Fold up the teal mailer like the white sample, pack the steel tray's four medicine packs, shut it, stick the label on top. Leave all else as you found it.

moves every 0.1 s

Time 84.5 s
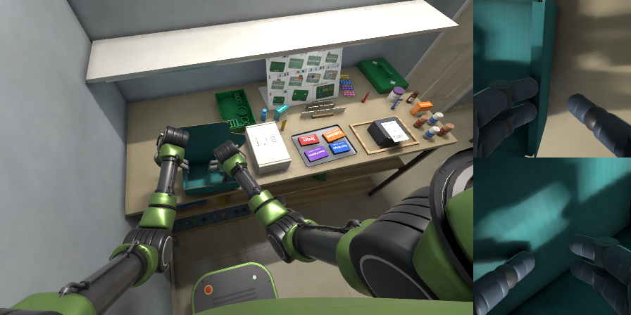C559 R478721367449583524415448500029t500477645i512522646m488523647e536654280 L439708357514599504402515484024t500521645i512480646m488481646e445649271 E487558

L501516499
L500516499
Lm500498502
Li500498503
Li500497504m500497503
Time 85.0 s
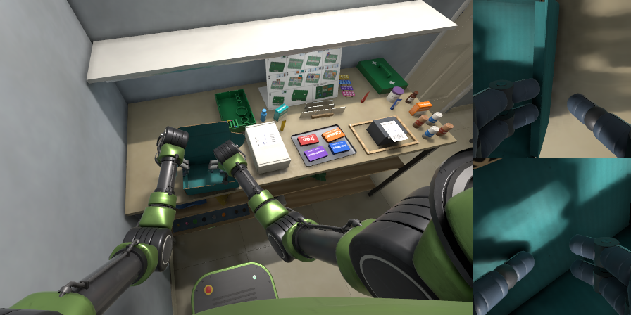C558 R478721367449583524415448500029t500476646i512522646m488523647e535654282 L439709359515599505402516485022t500521645i512481644m488482645e445649273 E487558

Lm500496503
Li500496504
Li500496504m500496503
Li500496505m500495504
R500499501 L499512498
R501490500 L499498498i500495505
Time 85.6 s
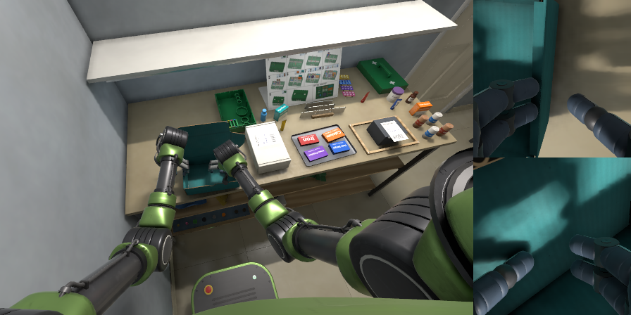C558 R478721367449583524415448500030t500476646i512522646m488523647e535654282 L439708358516599505403516485023t500521645i512481646m488481647e445649273 E487558

R502478500 L499484497m500494503
R504465498501498501500t500501500 L499478493503499503500
R506456494502495501500 L500475489508498503500i500497501m500499499
R509449488502492502500 L500477484512498503500i500502498m500503498
R510449485502491502500 L500481483514498503500i500503497
